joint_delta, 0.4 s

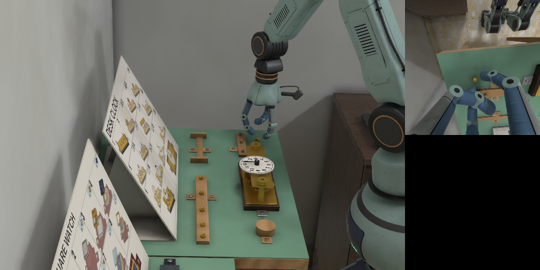R joints 47 14 123 16 37 -115, 248 -279 833, 1 3 -100, 57 82 3, 35, tips 0 28 102, 21 12 146, -21 12 147. Torso joints 166. Base. Camera 470 1387 1687, -3 -89 -46, -100 2 4

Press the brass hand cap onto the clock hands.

R596555470704608242501t500500499i500500500m500500500 B500500500
